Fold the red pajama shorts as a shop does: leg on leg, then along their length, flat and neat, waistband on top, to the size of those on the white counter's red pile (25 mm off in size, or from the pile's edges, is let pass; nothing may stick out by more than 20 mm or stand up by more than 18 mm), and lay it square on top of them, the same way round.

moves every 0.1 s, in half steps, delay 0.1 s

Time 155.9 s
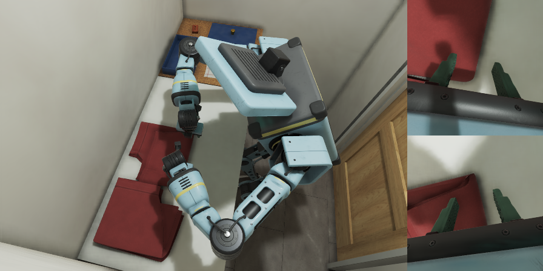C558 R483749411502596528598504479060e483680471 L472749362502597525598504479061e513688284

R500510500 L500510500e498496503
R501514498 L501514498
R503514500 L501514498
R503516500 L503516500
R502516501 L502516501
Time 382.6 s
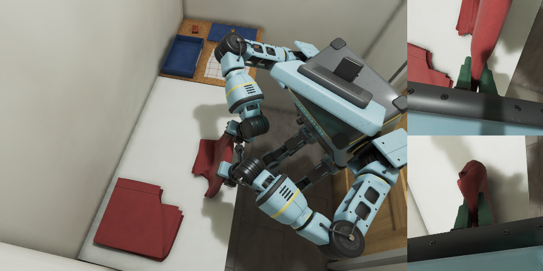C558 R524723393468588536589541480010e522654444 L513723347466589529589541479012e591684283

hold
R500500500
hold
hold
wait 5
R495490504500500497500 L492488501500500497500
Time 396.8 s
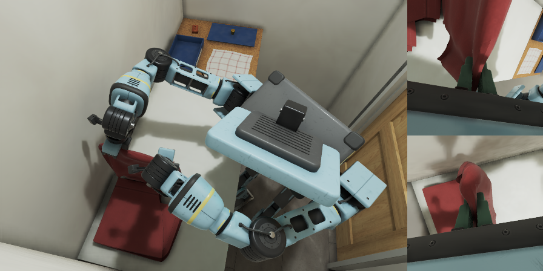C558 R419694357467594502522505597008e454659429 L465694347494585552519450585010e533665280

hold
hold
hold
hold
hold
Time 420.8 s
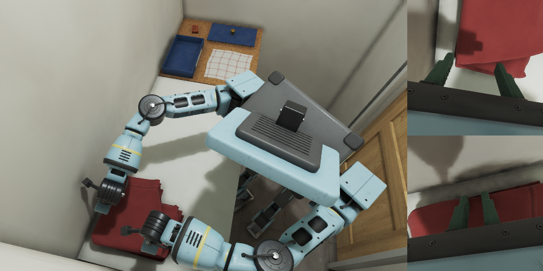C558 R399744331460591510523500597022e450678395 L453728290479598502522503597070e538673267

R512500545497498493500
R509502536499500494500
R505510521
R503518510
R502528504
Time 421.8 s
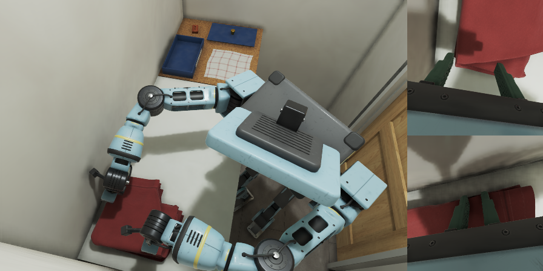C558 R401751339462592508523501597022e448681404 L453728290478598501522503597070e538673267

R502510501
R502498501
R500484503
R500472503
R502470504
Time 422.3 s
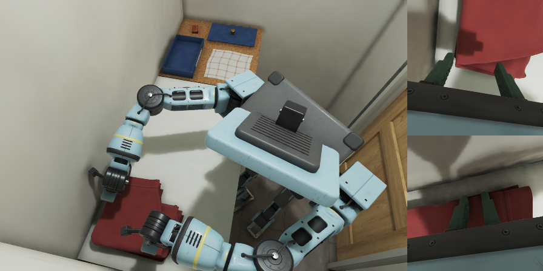C558 R401747340463593509522500597022e448679405 L453728290479598502522503597070e538673267

R504476505
R504488515500500497500
R507496527
R509500541500500497500
R512500548500500497500
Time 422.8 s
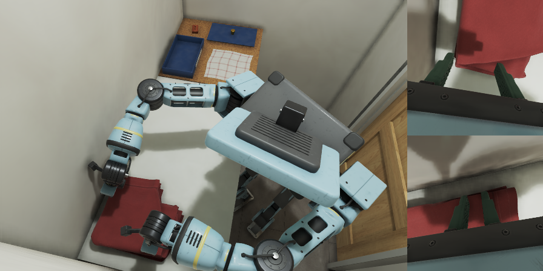C558 R403744346465593508522500598022e448677412 L453728290479598502522503597070e538673267

R512500545500500497500
R508502533500500497500
R505510521500500497500
R503518510
R501528506
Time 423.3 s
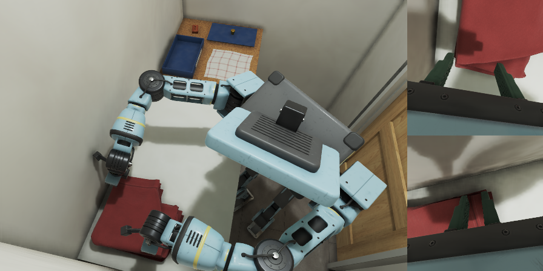C558 R405746354467594507522500598022e448678420 L453728290479598502522503597070e538673267

R498532503e498504496
R499530502e499506492
R500526500
hold
hold
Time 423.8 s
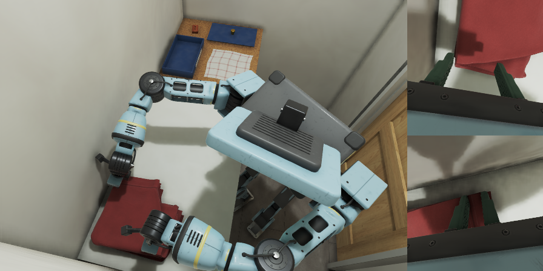C558 R404751354466594507522501597022e448679420 L453728290478598501522503597070e538672267

R500518500
hold
hold
hold
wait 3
R503508500
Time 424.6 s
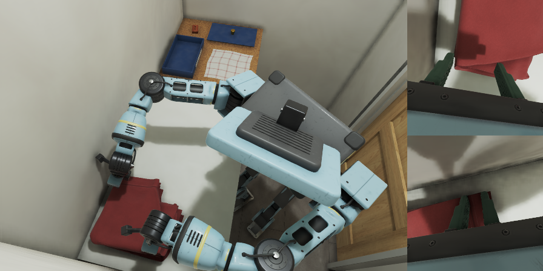C558 R404751354466594507522501597022e448679420 L453728290478598501522503597070e538672267

R503498500
R500490500
R500484500
R500474500
R503470500
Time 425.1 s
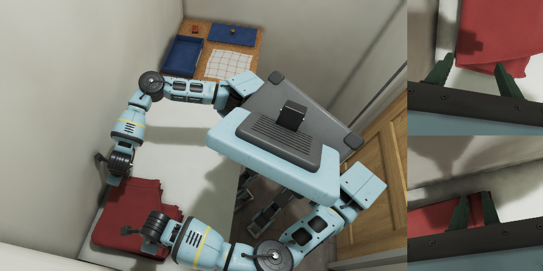C558 R404747354467594508522500598022e448678421 L453728290479598502522503597070e538672267

R503472500
R503474500
R506476499500500497500
R510478500499500494500
R518480499499500492500
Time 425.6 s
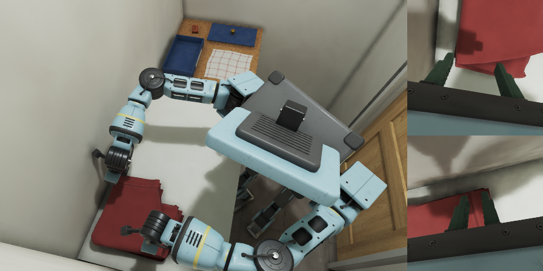C558 R406740354468595507522500598022e449675422 L453728290479598501522503597070e538672267

R524480498499500492500
R534480497499500492500
R541480498499500492500
R550482496499500492500
R554484497499500492500
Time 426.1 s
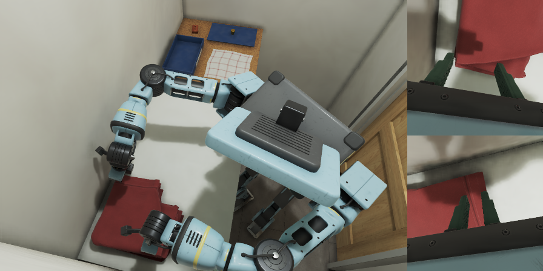C558 R416735353476597506522500598022e449673424 L453728290479598502522503597070e538672267

R558486495497500493500e505484511
R561488495497500493500
R561490497499500492500
R561492497499500492500
R557494497499500494500
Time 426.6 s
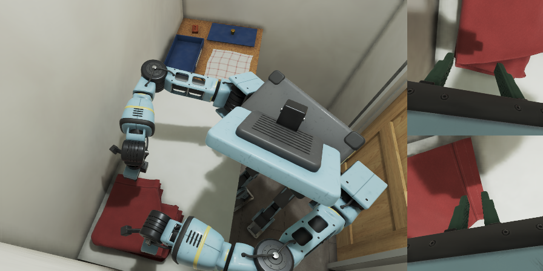C558 R433731352482598504522500598022e450670426 L453728290479598502522503597070e538672267

R554498497499500494500
R550498496499500494500
R540500497499500494500
R524500498
hold
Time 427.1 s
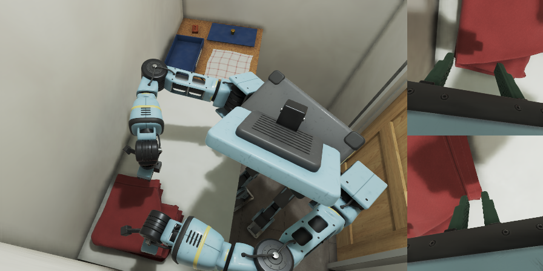C558 R444731352486599503522500598022e450670427 L453728290479598502522503597070e538672267

R500500500
hold
R498502499
R497508493
R498514486501500498500
R498518479500500497500
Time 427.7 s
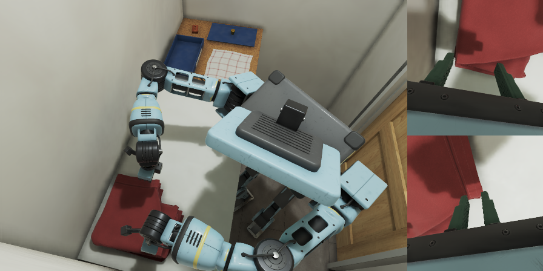C558 R444733350487599503522500598022e450670425 L453728290479598501522503597070e538672267

R498522476498500496500
R495524476
R495526476500500497500
R496528478498500496500e498504476
R499530482498500496500e498506479
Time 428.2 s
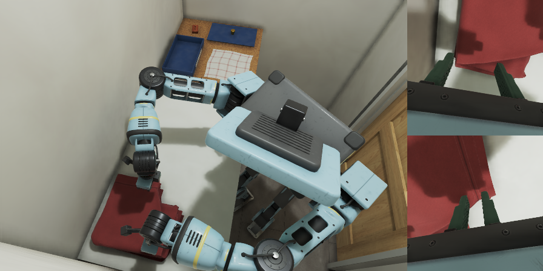C558 R443740344490600502522500598022e449673418 L453728290479598501522503597070e538672267

R498528486498500496500
R499528492
R499526494500500497500
R501526498
R500524500
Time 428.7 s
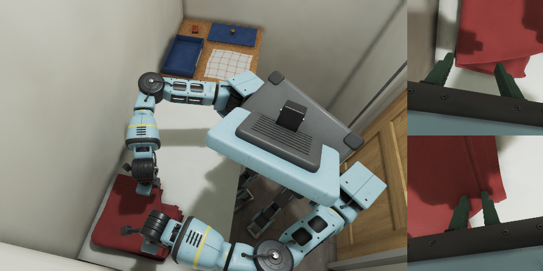C558 R443747341493600502522500598022e448677416 L453728290479598501522503597070e538673267

R500522500
R500520500
R500518500
R500516500
R500516500
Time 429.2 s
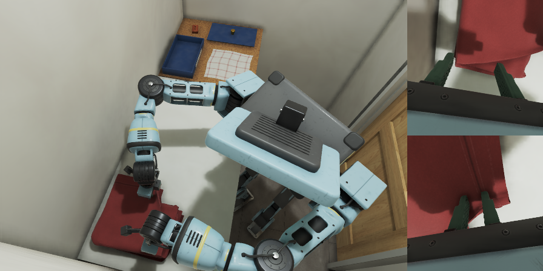C558 R443751341493600502522500598023e448679415 L453728290478598501522503597070e538673267

R499516502
R499516502
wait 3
R499508502
R499500502
R500490500
R500482500
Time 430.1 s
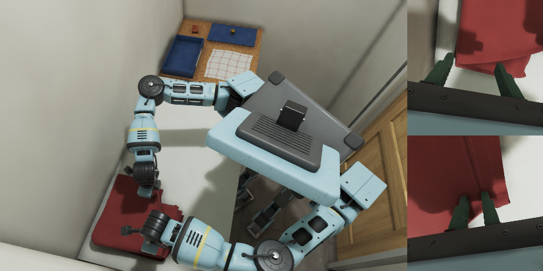C558 R443751341494600502522499598022e448678415 L453728290479598502522503597070e538673267

R498476499
R498474499
R500474497
R500478497
R498482496499500504500
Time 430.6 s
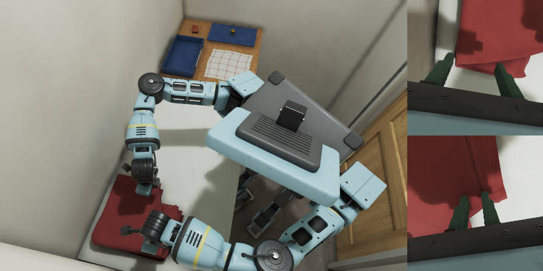C558 R443744341493600502522500598022e448676416 L453728290479598501522503597070e538673267

R493484493499500509496
R482488480499500512500
R467490467499502514494e502486470
R451490455499502514500e504484454
R443490446498500516497e504492446
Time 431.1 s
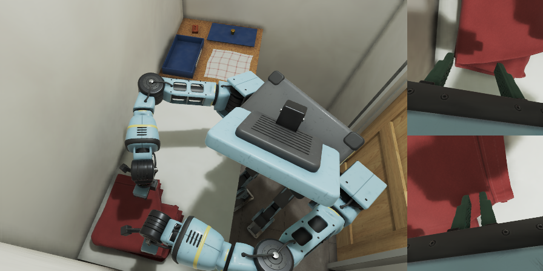C558 R437740335483599501523503597016e449673409 L453728290479598501522503597070e538672267

R437492440497500518500
R434494437498500516500
R437498440498500516500
R442498443497500518496
R448500450498502516500
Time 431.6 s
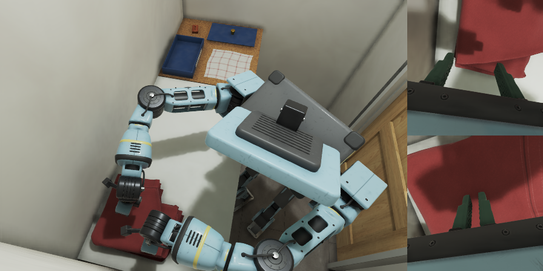C558 R420739319469595500522508597008e451674392 L453728290479598501522503597070e538672267

R451500455498502513500
R453502459498500513500
R455502460498500513500
R458502462496502512500
R460504463496502512503
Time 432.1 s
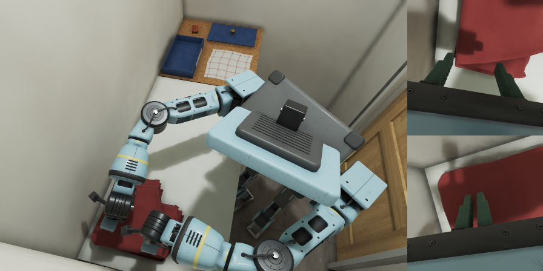C558 R407739307457590499522512597008e455678379 L453728290479598501522503597070e538672267

R463506466497500510503
R466506468499500509491
R468506472499502509500
R473504473499502509500
R475504477499500509500
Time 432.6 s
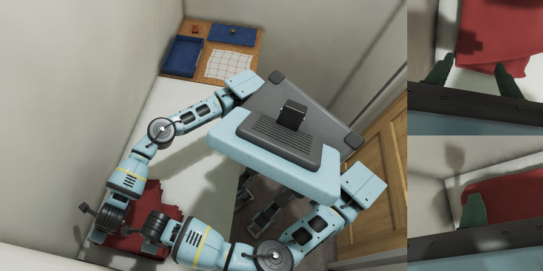C558 R397740298450586498522516596000e462685365 L453728290479598501522503597070e538672267

R480504483498500506500
R490504490499500504500
hold
R498500499
hold
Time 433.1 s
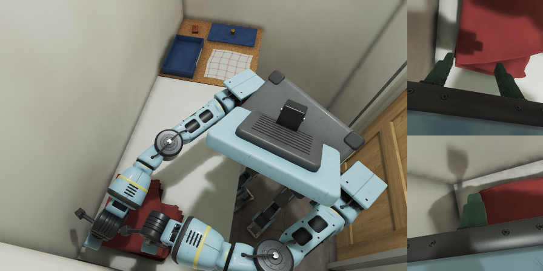C558 R394741295446584497522517596000e466688360 L453728290479598501522503597070e538672267

R500500500
hold
R499500502
R498504503
R494508505
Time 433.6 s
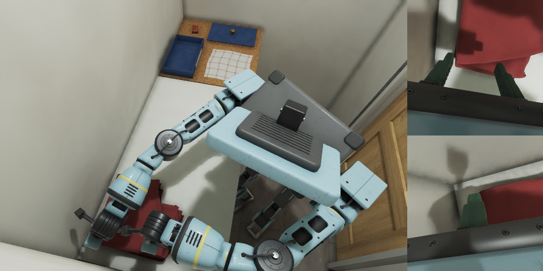C558 R394741295446584497522517596000e466688361 L453728290479598502522503597070e538672267

R493512507
R493514507
R493514507
R494516505
R498518503
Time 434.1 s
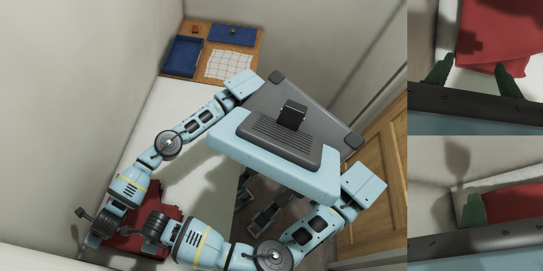C558 R392744297446584497522517596000e466689361 L453728290479598502522503597070e538672267

R500520500
R500520500
R501520498
R500518500
R500518500
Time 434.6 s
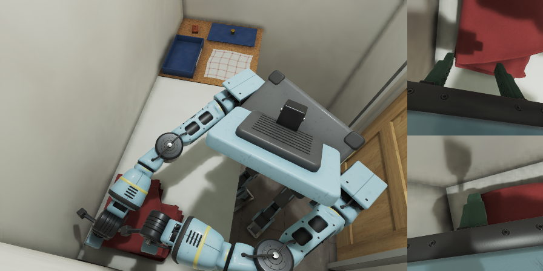C558 R392750297446584497522517596000e467693360 L453728290479598501522503597070e538672267

R500518500
R500520500
R500522500
hold
hold
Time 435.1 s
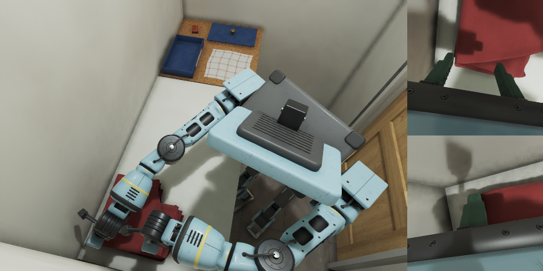C558 R391750297445584497522518596000e467694359 L453728290478598501522503597070e538672267

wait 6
R502512501
R502502501
R500490500
R503478500498500499510
R504470501498500499506
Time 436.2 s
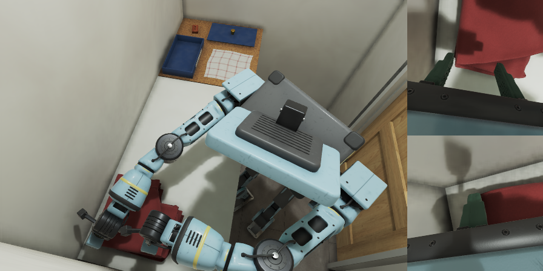C558 R391748297446584497522517596000e466691361 L453728290479598502522503597070e538672267

R504466501500500500505
R510470500
R513474502500500500505
R515478503
R514482501
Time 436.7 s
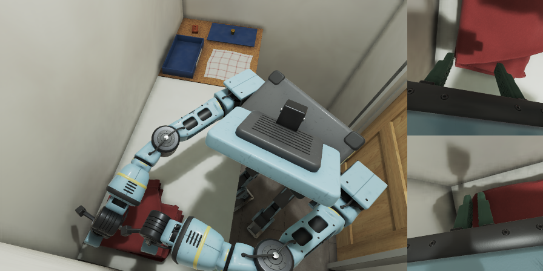C558 R394740297446584497522518596011e462685366 L453728290479598502522503597070e538672267

R509492501
hold
R500500500
hold
R502498501501500498504
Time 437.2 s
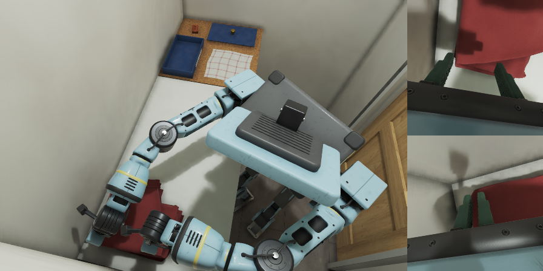C558 R396739298446584497522518596011e461684367 L453728290479598502522503597070e538672267

R506494512501498498500 L500498503
R514490522501496498505 L501494506500500500503
R516486532502496497500 L501492506
R520484534502496497506 L503490507
R523482536502494497500 L503490507
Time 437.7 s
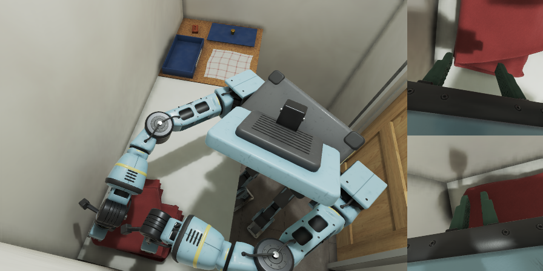C558 R399736304448585497519516597026e456678376 L453727291479598502522503597073e538671267

R525482540504494495507e481466553 L503488507500500500505e499498502
R527480544505494494500 L503488507e502494501
R529478546503494492508 L503490507
R529480548502492494500 L503488510502500501500
R531480552504492495508 L503486510502500501505
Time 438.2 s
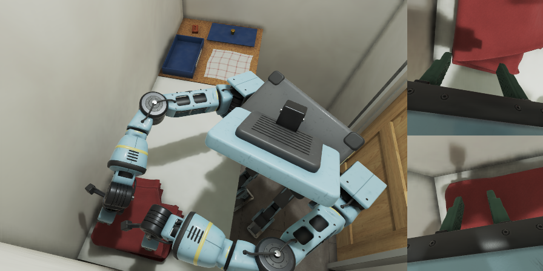C558 R407730316452588495513512598041e452670392 L454723294478598502522503597078e539670267

R536482553505492494500 L504484508
R536482553505492494509 L503484510500500500504
R537484554505492494500 L503486510
R539486555505490494507 L505486511503500500503
R539488555505490494500e503482561 L505484511
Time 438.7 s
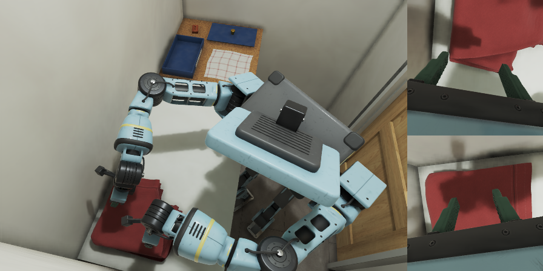C558 R417725331457590495505508600065e450666409 L455719296478597503522502598090e539668268

R540490557505490494507 L503484510502500501503
R540492557504488495500 L503484510
R540494557504488495507 L503484510500500500503
R542494555504488495500 L503484512
R542494555504488495507 L503484512500500500503
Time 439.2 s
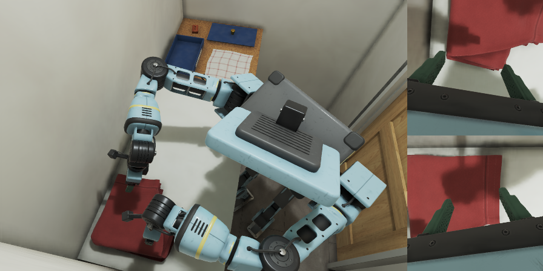C558 R429723347462592493494505600079e452665427 L456715299478597504522501598096e539665268

R542494555504488495500 L505486511502500501500
R541494552502486497506 L503486510502500501503
R541496549504488498500e515500551 L503484507
R539496548505490496506 L503484510
R539496545504490495500 L503486510
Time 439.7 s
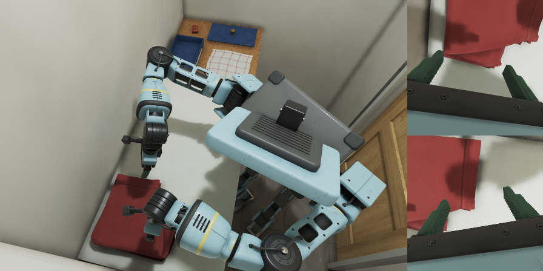C558 R440721361465593492483502598098e455666442 L456710302477597504522501598102e540663269

R537498544502488497505e513526547 L503488510502500501505
R534498542502490497500e512528541 L503488507
R532500538502492497504 L503490507
R531498532502492497500 L503490507
R528500530502492497503 L503492507500500500503
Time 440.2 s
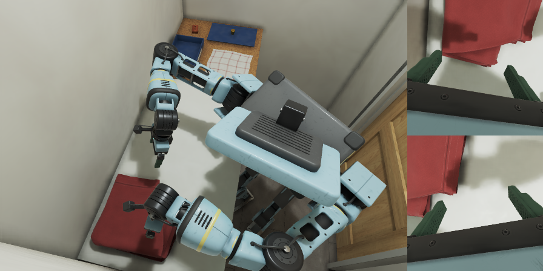C558 R450721372469595490473501596107e459672453 L457707304476597505522500598107e540662269

R524500528502492497500 L502492504
R521500522e509518519 L502494504
R511500513503498500500 L500496503
hold
R500500500500500500500
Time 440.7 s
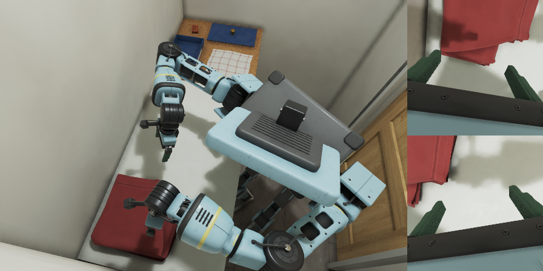C558 R454721377470595491469500595110e461675458 L457706305476597505522500598110e540661270

hold
hold
hold
hold
hold
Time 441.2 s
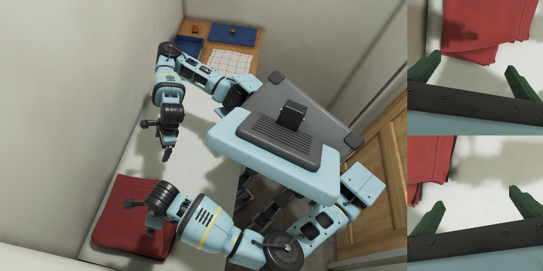C558 R454721377470595491470500595110e461675458 L457706305476597505522500598110e540661270

hold
hold
hold
hold
hold
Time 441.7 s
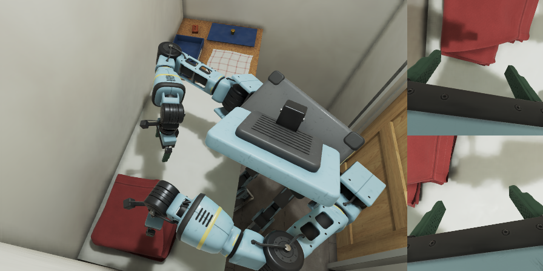C558 R454721377470595491470500595110e461675458 L457706305476597505522500598110e540661270

done
